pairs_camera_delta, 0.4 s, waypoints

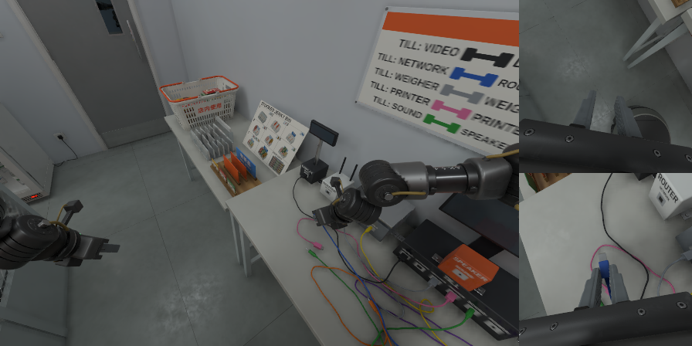R 202 147 673, -17 32 93, 94 -22 25, 14. L -423 207 560, 7 39 92, 99 12 -12, 30. Base. Head 0 42. Camera 680, 0 -74 -67

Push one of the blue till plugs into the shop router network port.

R: position x=-6 y=-24 z=+64 rotation rx=+0.3 ry=+19.9 rz=+17.3 grip=-6 | L: position x=+0 y=+0 z=+0
